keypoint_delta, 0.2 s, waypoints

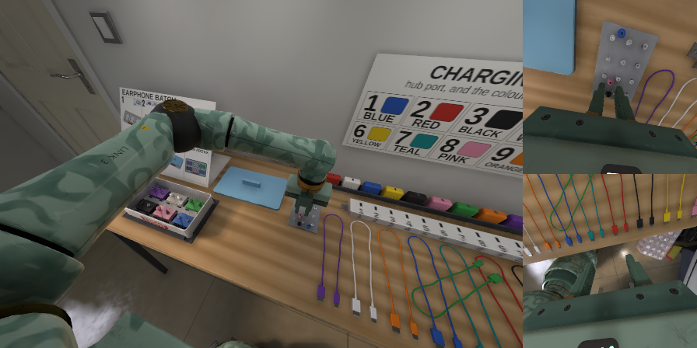R 476 324 -56, 1 100 1, 94 0 -34, 56. L 124 451 300, 0 100 0, 94 0 -35, 18. Base. Camera 1255, 0 70 71, 100 0 0

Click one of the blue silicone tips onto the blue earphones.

L503500510501500501501500501
